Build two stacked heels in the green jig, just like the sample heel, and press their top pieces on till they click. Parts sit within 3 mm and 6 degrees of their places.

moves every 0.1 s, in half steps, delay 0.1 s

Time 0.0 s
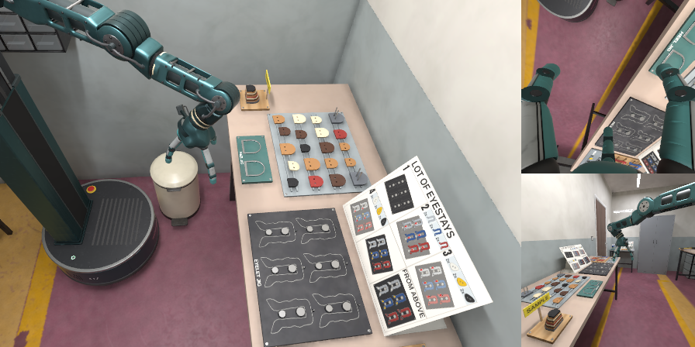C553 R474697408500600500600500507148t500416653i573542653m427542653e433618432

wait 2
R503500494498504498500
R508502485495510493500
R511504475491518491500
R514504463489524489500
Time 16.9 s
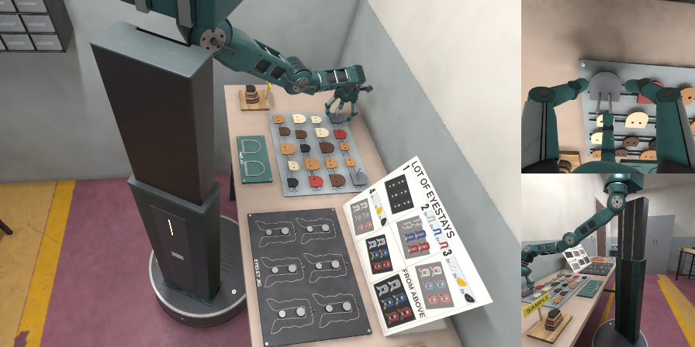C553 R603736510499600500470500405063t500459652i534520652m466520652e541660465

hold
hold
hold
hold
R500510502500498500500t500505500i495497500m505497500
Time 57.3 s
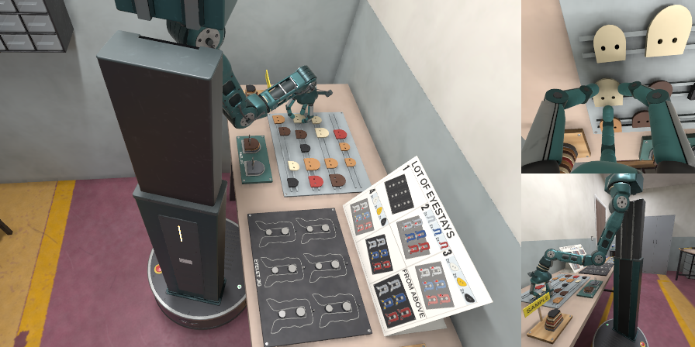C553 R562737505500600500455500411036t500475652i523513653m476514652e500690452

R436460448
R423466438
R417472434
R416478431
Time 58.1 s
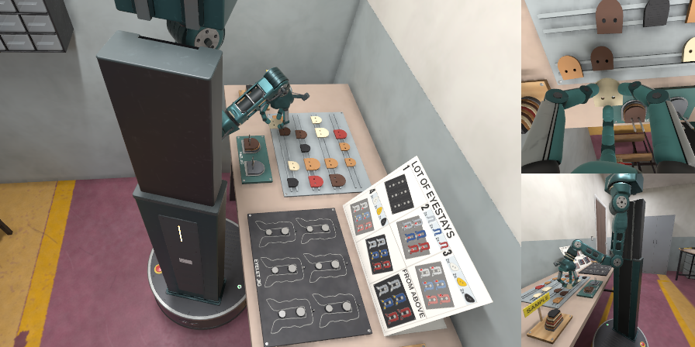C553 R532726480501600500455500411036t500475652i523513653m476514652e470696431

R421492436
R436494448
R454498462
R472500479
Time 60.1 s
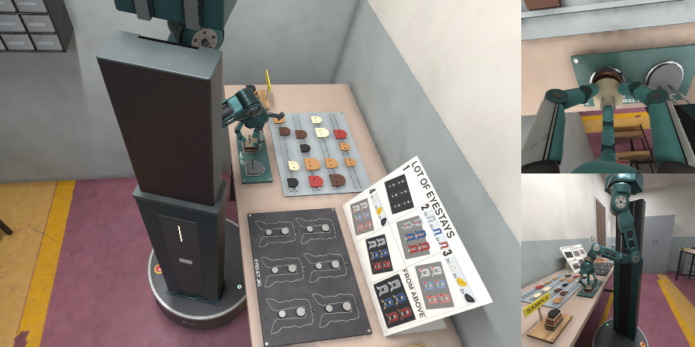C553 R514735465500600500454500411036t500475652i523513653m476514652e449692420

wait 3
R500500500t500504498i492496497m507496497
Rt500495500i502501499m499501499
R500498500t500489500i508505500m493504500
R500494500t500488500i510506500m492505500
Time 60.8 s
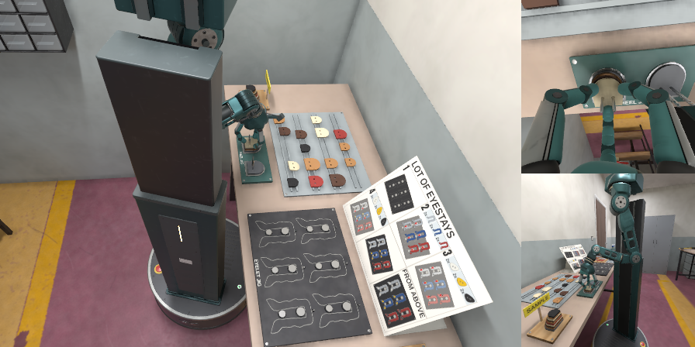C553 R514735465500600500454500411037t500473652i523513652m476514652e449692420

R500486500t500493500i508505500
R504470500i503502500m497502500
R510454503
R529446508
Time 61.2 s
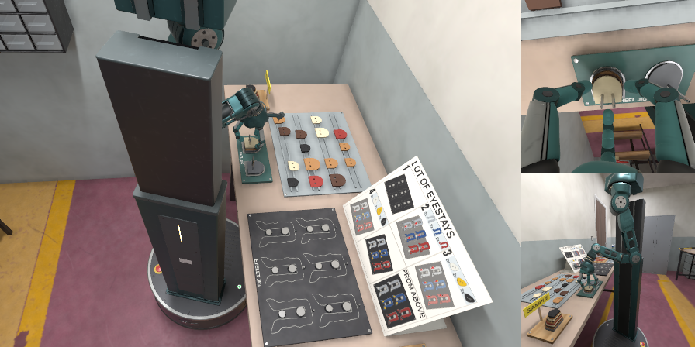C553 R515731465500600500454500411056t500464652i531518652m468518652e451692421

R551444512
R578454520
R596468524
R608486527500498502500
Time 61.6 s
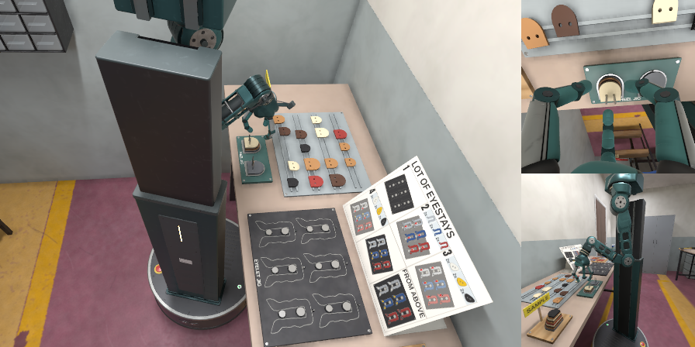C553 R526721468500600500454500411056t500464652i531518652m468518652e469696431

R610498527
R611506528
R610512527500498498500
R610518527
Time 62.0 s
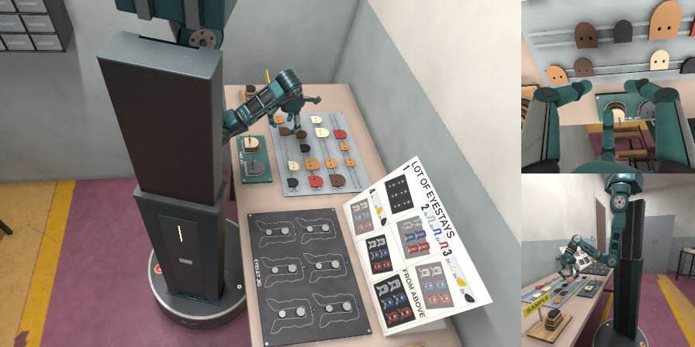C553 R549721474499600500455499411056t500464652i531518652m468518652e490694439

R608522525
R608526525
R606530527500498498500
R604534527
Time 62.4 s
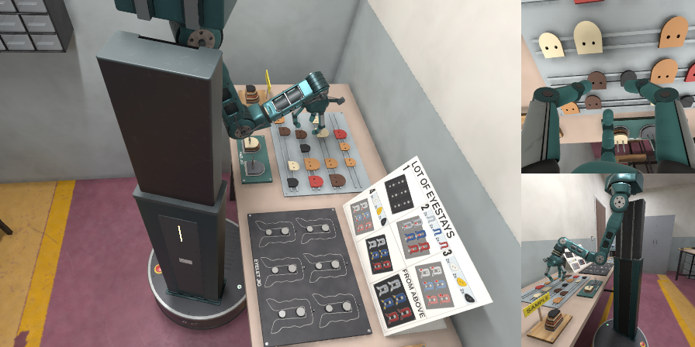C553 R571725480499600499456499410056t500464652i531518652m468518652e507688445

R604534527
R602536524
R596536524
R578534520
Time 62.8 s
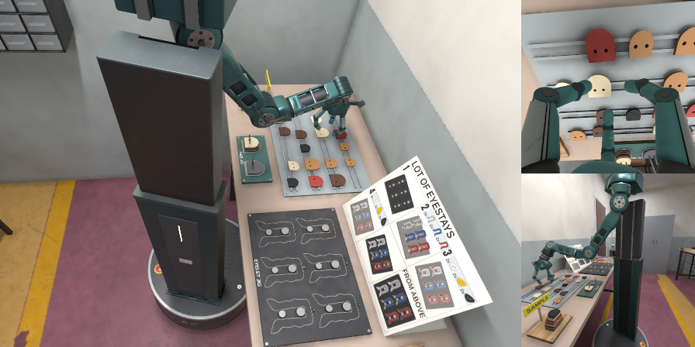C553 R592732486499600499456499410056t500464652i531518652m468518652e525677450

R561526515
R537518509
R520510504
hold
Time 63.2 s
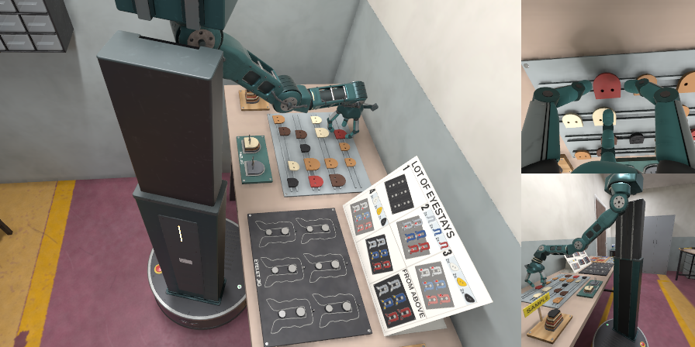C553 R604737488499600499456499410056t500464652i531518652m468518652e535667453

hold
hold
hold
R500510502t500502500i498499500m501499500
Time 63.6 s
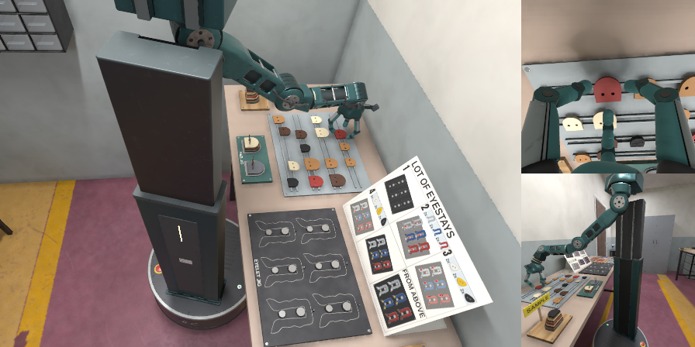C553 R604737489500600500456500410056t500464652i531518652m468518652e535667453

R500518502t500507500i493496500m506496500
R500516502t500511500i490494500m510494500
R500508502t500511500i490494500m510494500
R500502500502500498500t500502500i498499500m501499500
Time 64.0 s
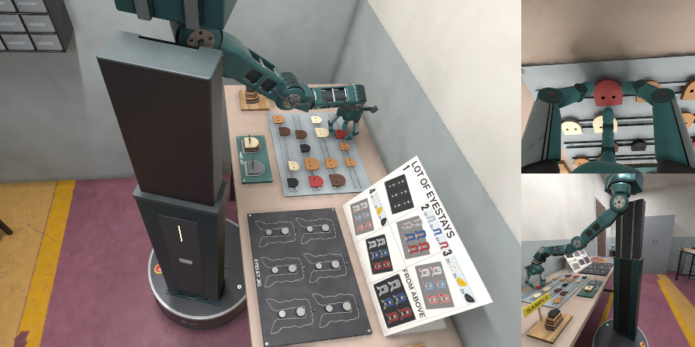C553 R604740489500600499456499410041t500472652i525514653m475515652e536666453

R500502500t500504499i493496498m506497498
R498504500500500500500t500507498i490494496m509495497
Ri489494496m510494497
Rt500508497i489494495m511494496
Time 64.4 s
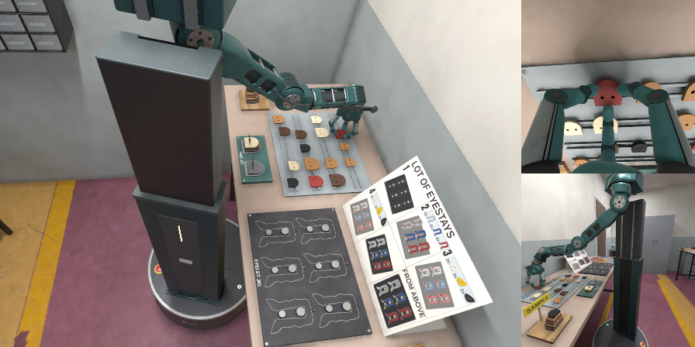C553 R604740489501600500456500410034t500475652i521512652m477513652e535667453

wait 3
R498500500
R494494499
R482480496
R465466492
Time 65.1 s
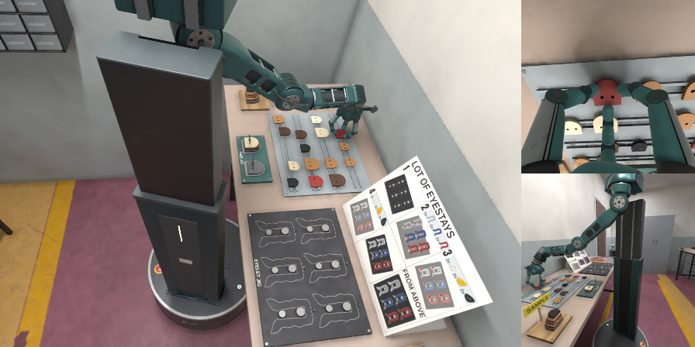C553 R603739489500600500456500410033t500475652i521512652m477513652e533669452

R437464484
R416466480
R400470476
R394474473500502502500
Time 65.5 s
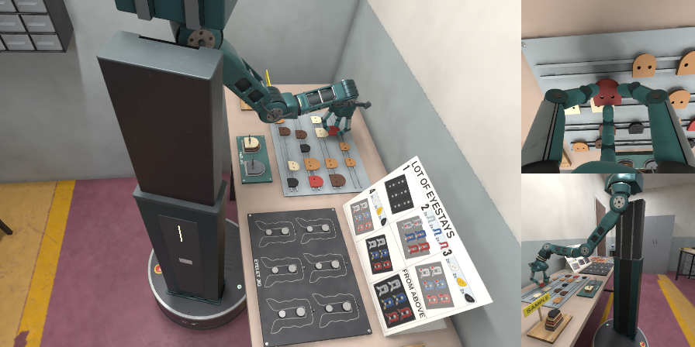C553 R590732485501600500456501410033t500475652i521512652m477513652e517683448

R389480472
R389484472
R387486472
R387488472500502502500
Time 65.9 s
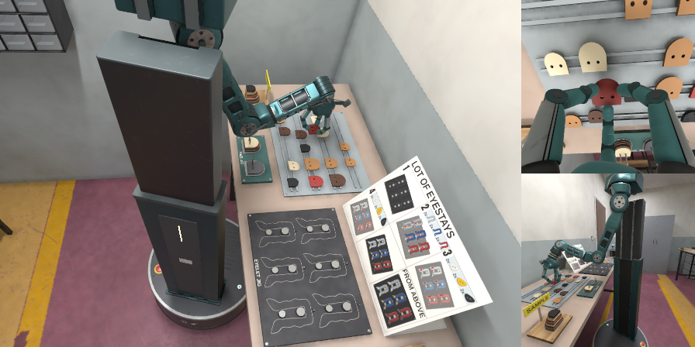C553 R568728479501600501456501410033t500475652i521512652m477513652e498692442

R387490472
R387492472
R387494472
R389496472
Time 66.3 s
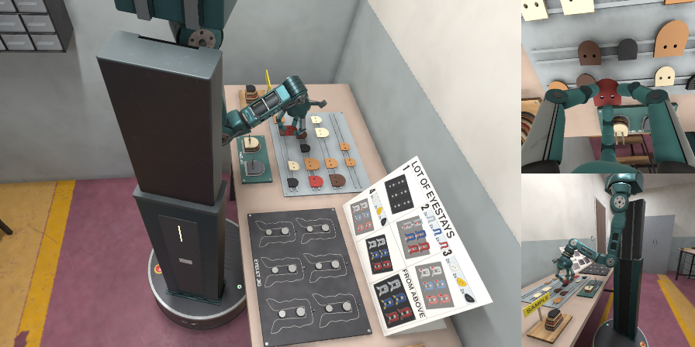C553 R544725473501600501455501411033t500475652i521512652m477513652e477696435

R390496475
R392496475500502502500
R410498477
R432498482
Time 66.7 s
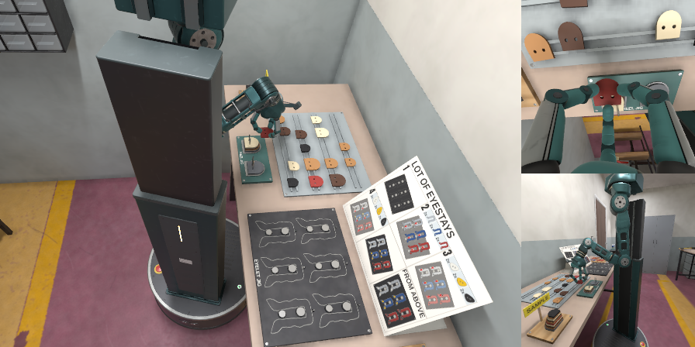C553 R522724468501600501454501411033t500475652i521512652m477513652e457694425

R457500491
R476502495
hold
R498500500
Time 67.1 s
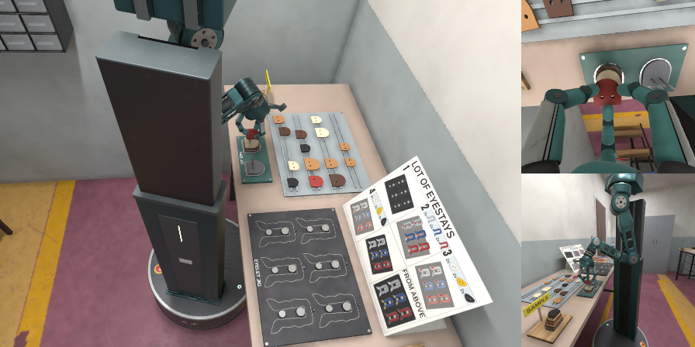C553 R514724465500600501454501411033t500475652i521512652m477513652e451693422

hold
hold
R500502498498498500500
R500504496498496502500
R500506498
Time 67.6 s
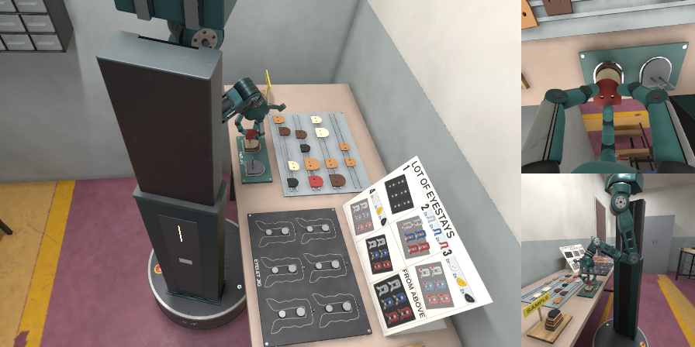C553 R514725465500600500455500411033t500475652i521512652m477513652e452693422

R502506500500498500500
R500508500
R500510498
R500512498
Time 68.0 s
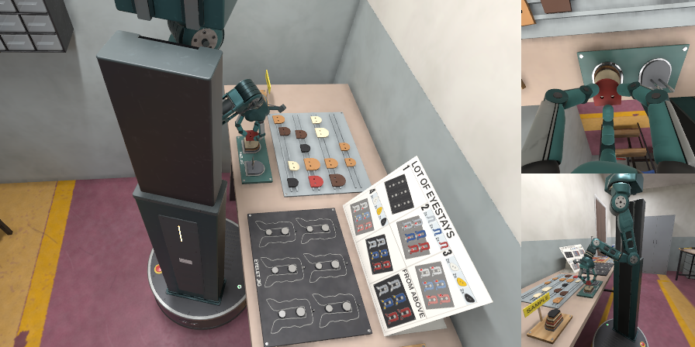C553 R514726465500600500456500410033t500475652i521512652m477513652e451693422

R500514500
R500520502
R500524500
R498526500
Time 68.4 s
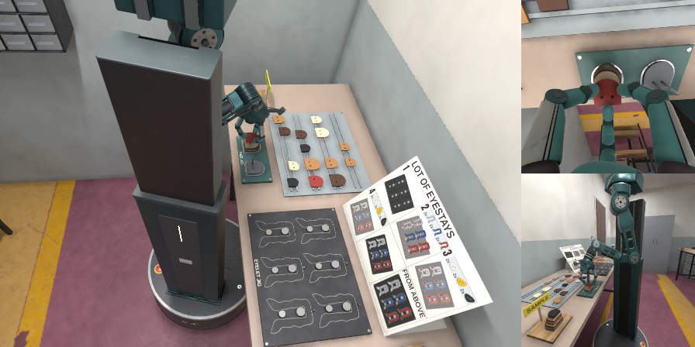C553 R514730465500600499456499410033t500475652i521512652m477513652e450692421

R498522500
R500516500
R500510500
hold
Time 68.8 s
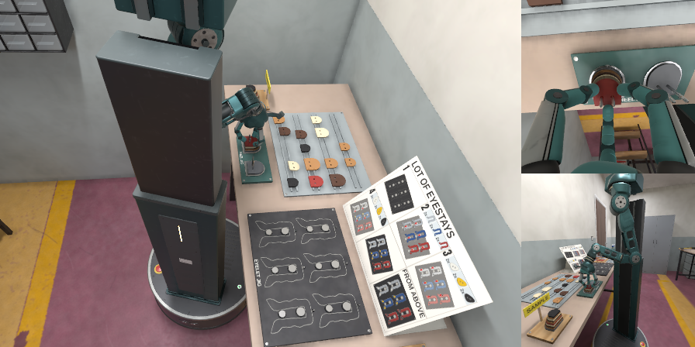C553 R514734465500600499456500410033t500475652i521512652m477513652e449692421

R500502500
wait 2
R500500500t500507497i491495496m510494496
Rt500500499i498499498m503498498
Rt500493500i506504500m495503500
R500498500t500490500i509505500m492504500
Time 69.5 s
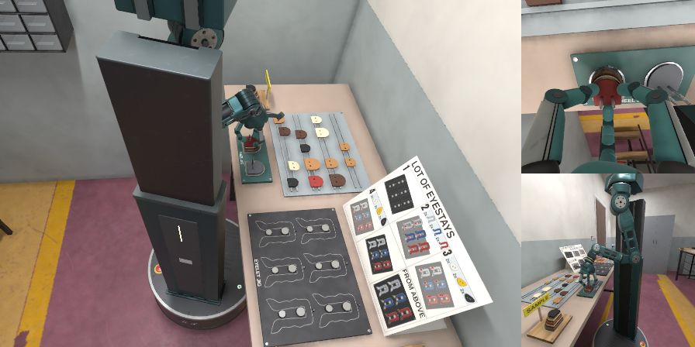C553 R514734465500600500456500410034t500475652i521512652m478513652e449692421

R500494500t500490501i510506501m491505501
R502486502t500495500i505503500m495503500
R503472504t500499500i502501500m498501500
R509458511
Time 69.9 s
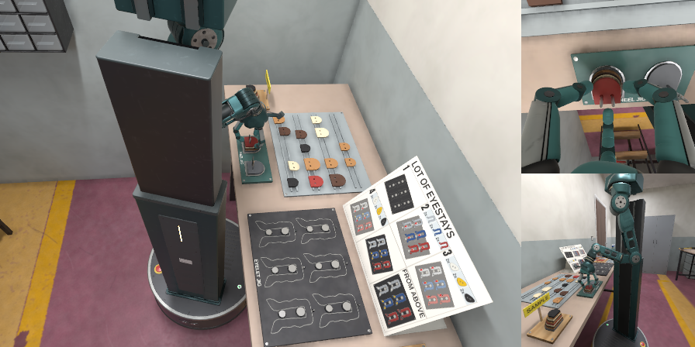C553 R514732465500600500456500410053t500465652i530517652m470517652e450692421

R522456531
R538462551
R556478573500496500500
R566496587500494500500
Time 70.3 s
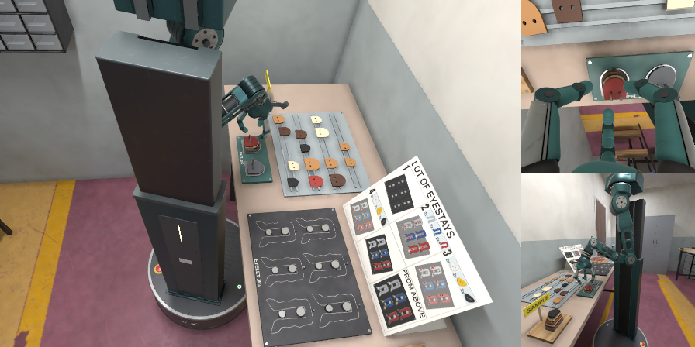C553 R519724472500600500456500410053t500465652i530517652m470518652e464695427

R570514591500494500500
R566526589500494500500
R562538584
R559544578
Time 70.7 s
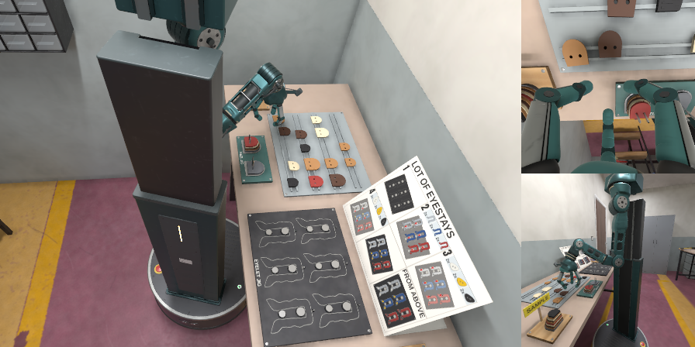C553 R533727491500600499461499408053t500465652i530517652m470518652e481696439

R547546562
R531542542
R517530522
R507516509
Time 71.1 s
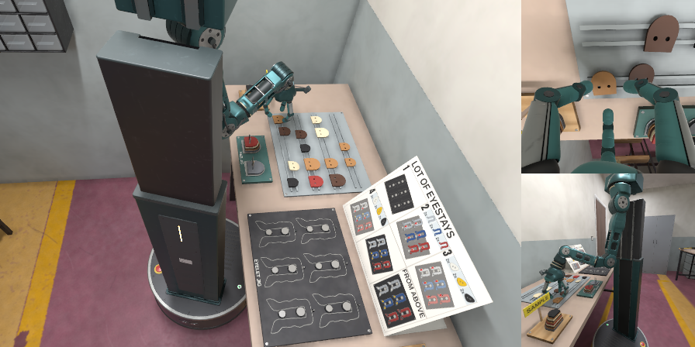C553 R541736503500600498461498408053t500465652i530517652m470518652e487694445

R502506502
hold
hold
hold
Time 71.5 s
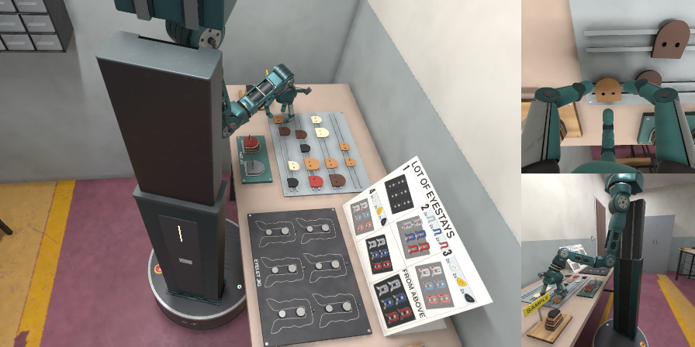C553 R542737504500600499461499408053t500465652i530517652m470518652e487694445

R500510500502498500500t500502500i498499500m502499500
R500518500t500508500i493496500m507496500
R500516500t500511500i490494500m510494500
R500508500t500511500i490494500m510494500
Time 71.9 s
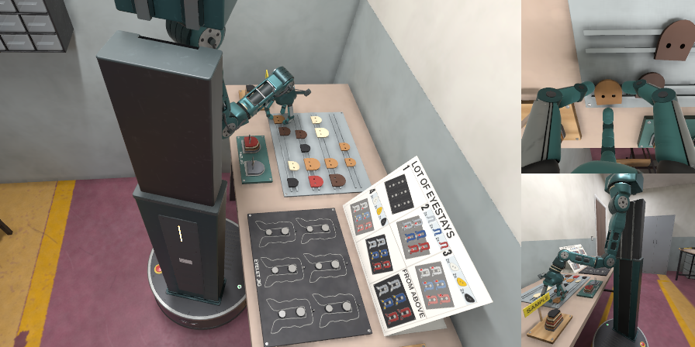C553 R542740504500600500461500408041t500472652i525514652m475515652e487694444

Rt500501500i498499500m502499500
Rt500505498i493496497m507496497
Rt500508497i489494495m511493495
Rt500509497i488493495m512493495
hold
Rt500508497
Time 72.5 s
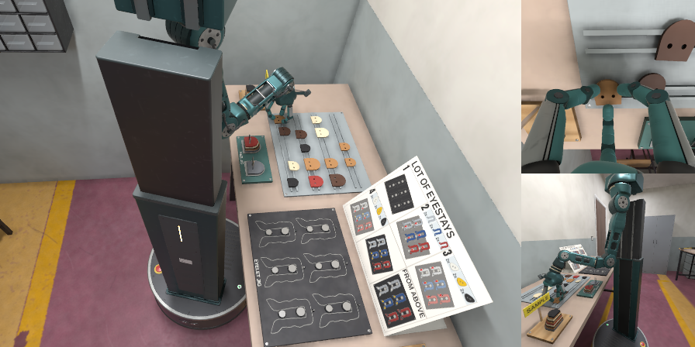C553 R542740504500600500461500408031t500477652i521512652m479512652e487694444

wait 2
R500498500
R498492498
R493480491
R484470482
R470460462
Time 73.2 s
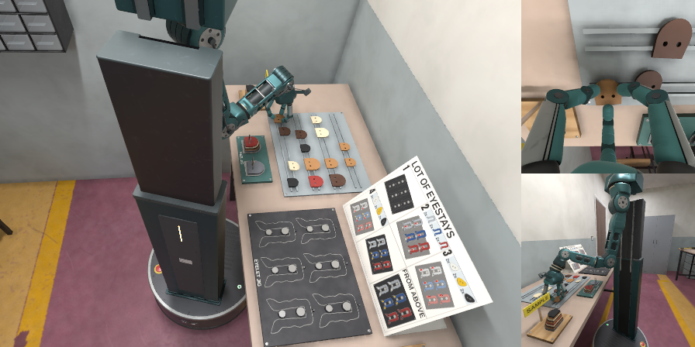C553 R541736502500600500461500408031t500477652i521512652m479512652e485695443

R457456442500502500500
R446458429500506500500
R441466422498508502500
R439472418498508502500
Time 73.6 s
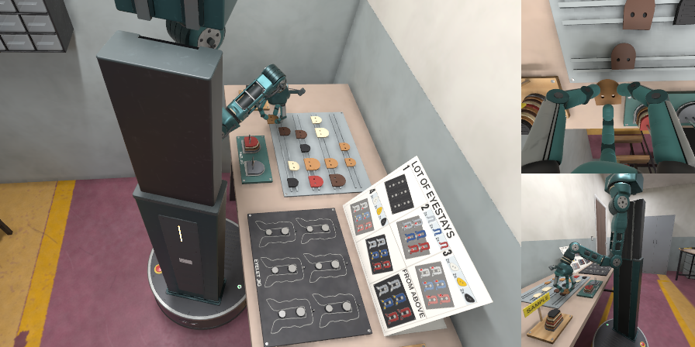C553 R531728488500600501458501409031t500477652i521512652m479512652e475696434

R439478418498508502500
R439484420
R442490427500502500500
R453496440500502500500
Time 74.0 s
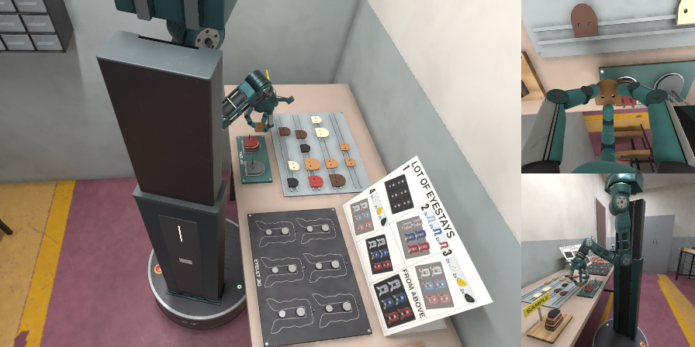C553 R519724472500600501455501411031t500477652i521512652m479512652e460695424

R467500458
R481502476
R492500487
hold
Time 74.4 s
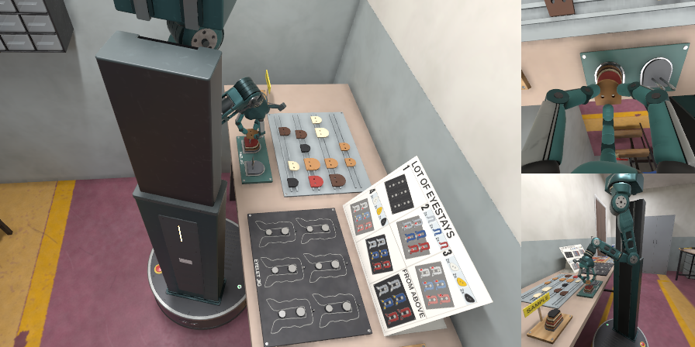C553 R514724466500600500454501411031t500477652i521512652m479512652e452693422

R500500498
hold
hold
R500504500
R498510500498500500500
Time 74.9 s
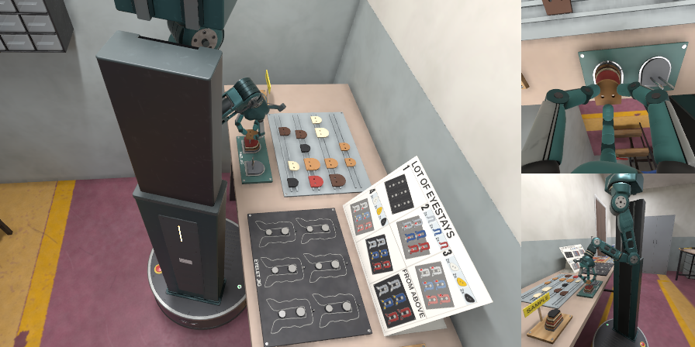C553 R514724465500600500454500411031t500477652i521512652m479512652e452693422

R498512500
R498512500
R500516498
R500520500
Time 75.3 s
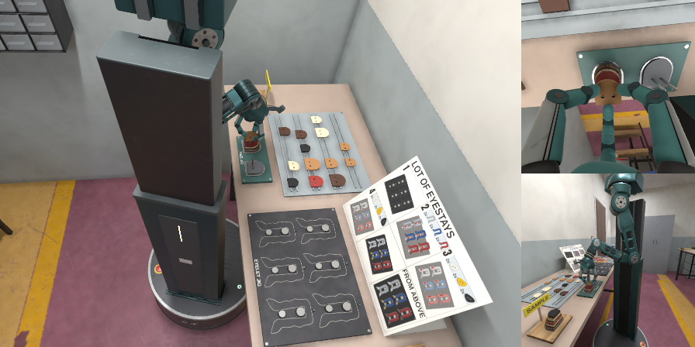C553 R514727465500600499454500411031t500477652i521512652m479512652e450692421

R500524500
R500526500
R500522500
R500514500
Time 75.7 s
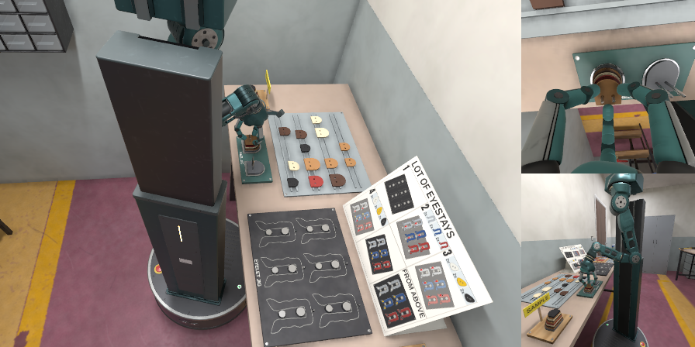C553 R514732465500600499454499411031t500477652i521512652m479512652e449692420

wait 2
R500500500
Rt500504498i493496497m507496497
Rt500495500i502501499m499501499
R500498500t500490501i507504500m493504500
R500494500t500489501i509505500m491505500
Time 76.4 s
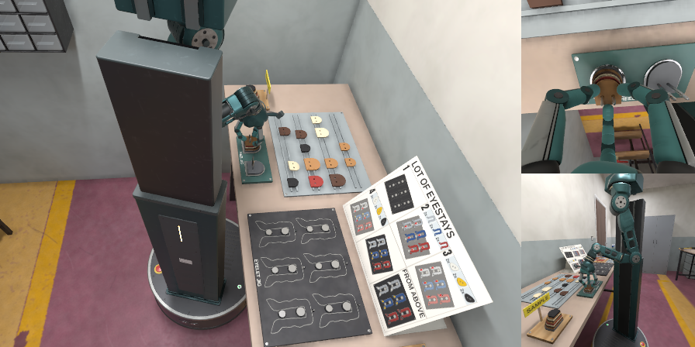C553 R514733465500600499454500411033t500475651i521512652m478512652e449692420

R500488500
R504478502t500497500m497502500
R511466507i501501500
R526462517
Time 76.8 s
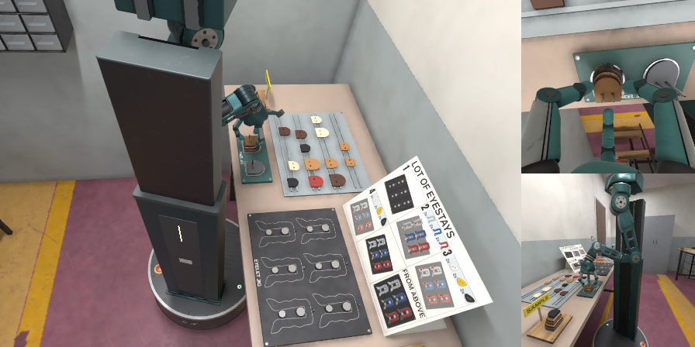C553 R514729465500600499454500411052t500466652i530517652m470517652e451692421

R545466528
R565480542
R580494552
R588512557
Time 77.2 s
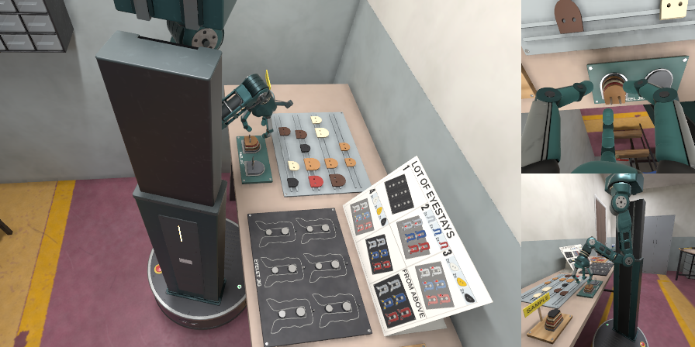C553 R524724472500600499454500411052t500466652i530517652m471517652e467696429

R586528555
R577542550
R565548542
R549546530
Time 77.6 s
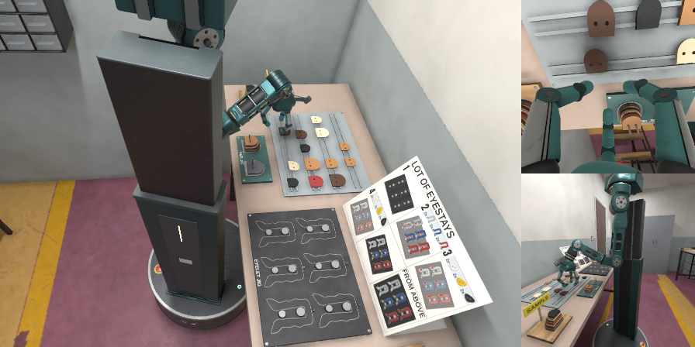C553 R541730483500600499454499411052t500466652i530517652m471517652e481696438

R532538520
R517526512
R507514505
R502506502
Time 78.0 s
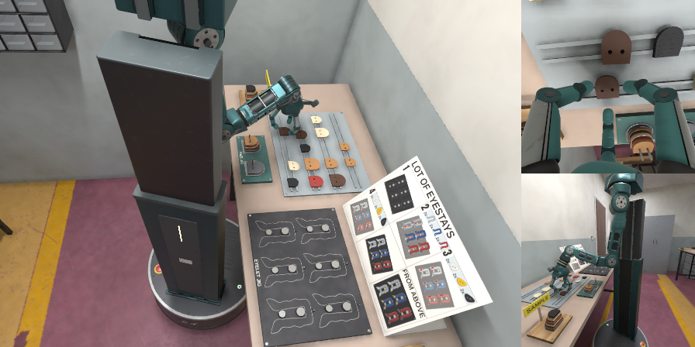C553 R547737487500600499454499411052t500466652i530517652m471517652e484695439

R500502500
hold
hold
R500510500t500503500i498499500m502499500
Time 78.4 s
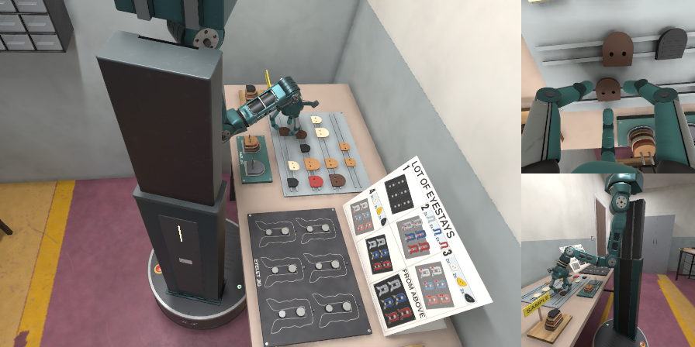C553 R547737487500600499454500411052t500466652i530517652m471517652e484695439

R500520500502498500500t500508500i494496500m507496500
R500518500t500512500i490494500m510494500
Rt500512500i490494500m510494500
R500502500t500505500i491495500m505497500
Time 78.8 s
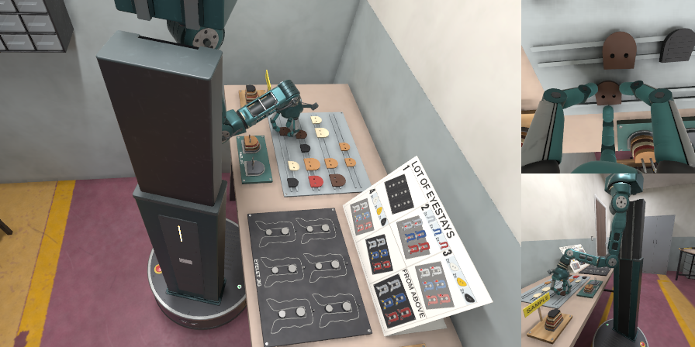C553 R547740487500600500455500411033t500477653i522513652m478513653e483695439

Rt500505500i496498500m499500500
Rt500502499i497498499m503498499
Rt500505498i494496497m507496497
Rt500508496i491495495m511494496
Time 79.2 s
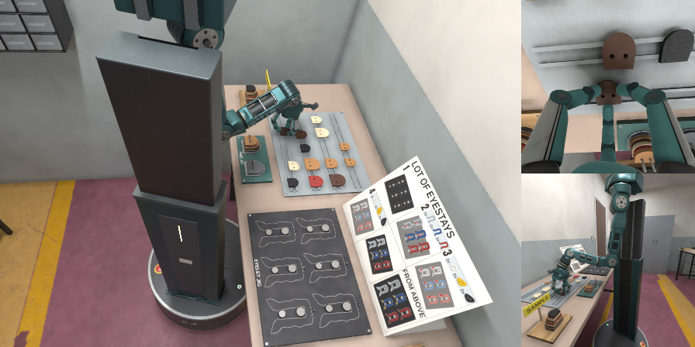C553 R547740487500600500455500411029t500479653i520512653m479512652e484695439

Ri490494495m511493495
hold
hold
R498498500
R496492498
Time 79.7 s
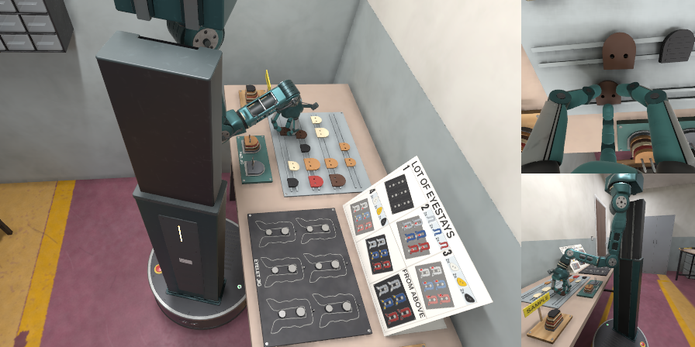C553 R547740487500600500455500411029t500479652i520512652m479512652e483695439

R489478493
R478464485
R455454472
R434450460
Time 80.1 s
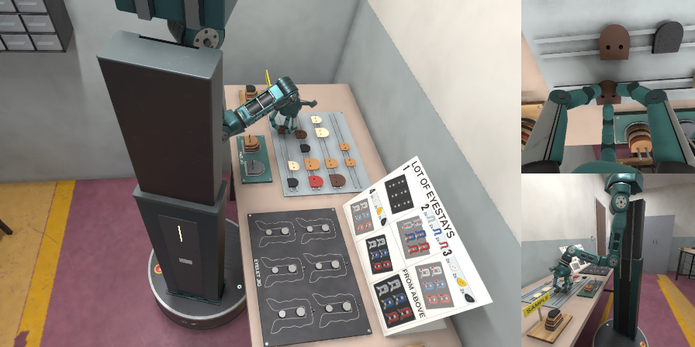C553 R543733484500600500455501411029t500479652i520512652m479512652e480696437

R420456448
R412464443
R410474443498502502500
R414482447
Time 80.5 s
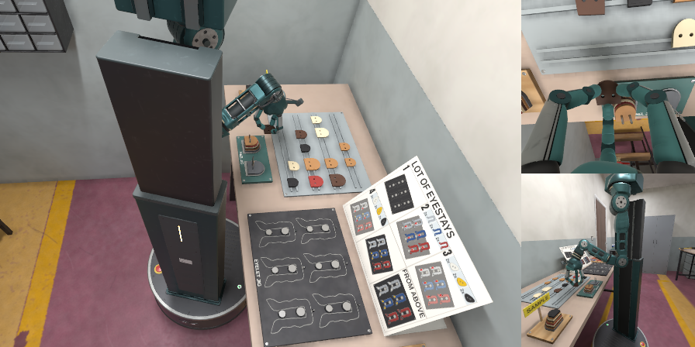C553 R525725473501600500455501411029t500479652i520512652m479512652e465696428

R431490457
R450496468
R470500480
R483502490
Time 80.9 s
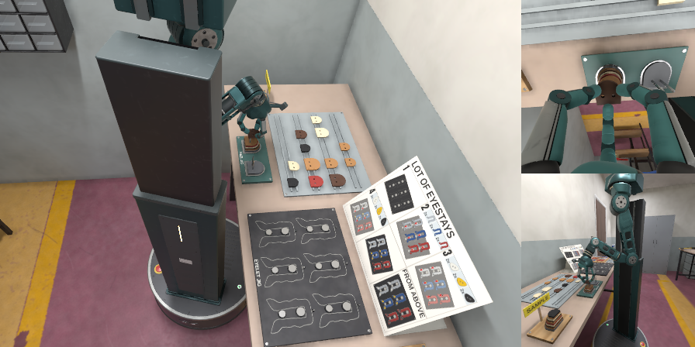C553 R514724466500600500454500411029t500479652i520512652m479512652e452693422

hold
hold
hold
R500504500
